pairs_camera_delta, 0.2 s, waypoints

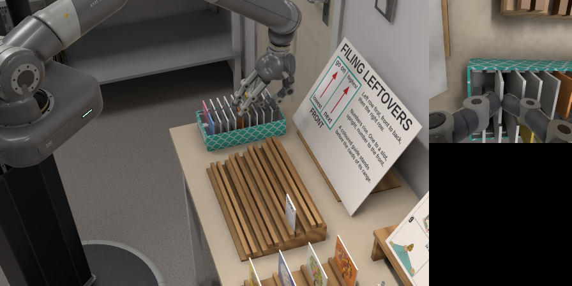R 162 -117 1710, -7 77 64, -96 12 -25, 0, tips 0 -12 175, 30 100 175, 0 10 178, -30 94 177. Base. Camera 1946, -5 -74 -67

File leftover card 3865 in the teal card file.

position x=+0 y=-1 z=-1 rotation rx=+0.0 ry=+0.0 rz=-0.1 thumb thumb_x=+0 thumb_y=+0 thumb_z=+0 index index_x=+0 index_y=+0 index_z=+0 middle middle_x=+0 middle_y=-1 middle_z=+0 ring ring_x=+0 ring_y=+0 ring_z=+0 | base forward=+0 left=+0 turn_left=-0.1
